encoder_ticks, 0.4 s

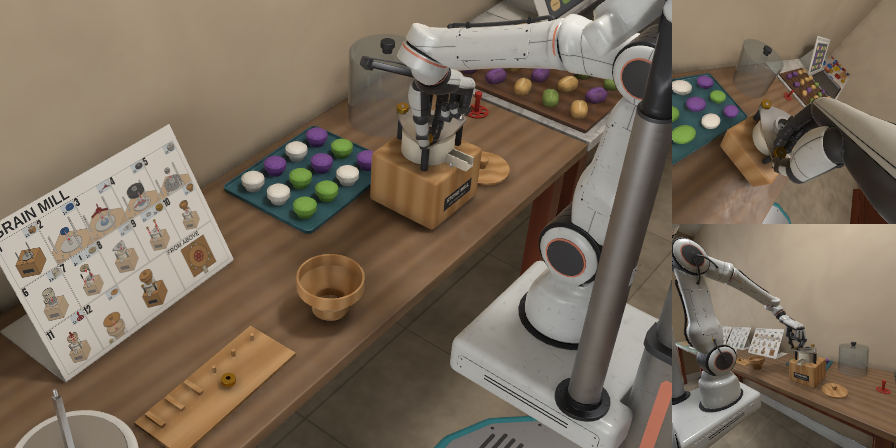R joints 0 -14 127 -60 71 68, 469 -113 216, -1 1 -100, 35 -94 -1, 17, tips 21 48 177, 34 85 179, 9 86 178, -14 57 92, -30 56 83. Torso joints 456. Base. Camera -418 1211 1275, 50 -59 -63, -76 -65 1
2044,1885,3489,1369,2860,2825,17,21,48,177,34,85,179,9,86,178,-14,57,92,-30,56,83,456,0,0,2048

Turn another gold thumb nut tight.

2033,2102,3271,1297,3294,3091,1,24,70,170,32,74,175,8,76,174,-14,57,85,-29,57,78,456,0,0,2048
